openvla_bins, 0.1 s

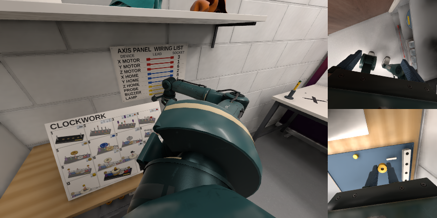R 30 42 706, 1 82 57, -45 -50 74, 24. L -284 598 271, -8 77 63, 18 -61 77, 110. Base. Head -72 34. Camera 1311, 0 -82 -57

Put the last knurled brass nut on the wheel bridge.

114 127 126 130 125 124 0 128 128 128 128 128 128 255 128 128 128 128 128
